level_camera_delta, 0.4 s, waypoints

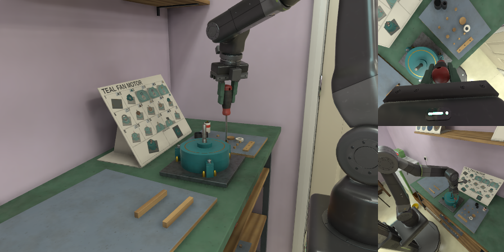R 118 185 930, -6 98 18, 92 -1 39, 33. Base. Camera 403, -1 28 96, 100 3 0

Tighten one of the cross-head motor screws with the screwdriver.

R501502500500582501490 B500500500
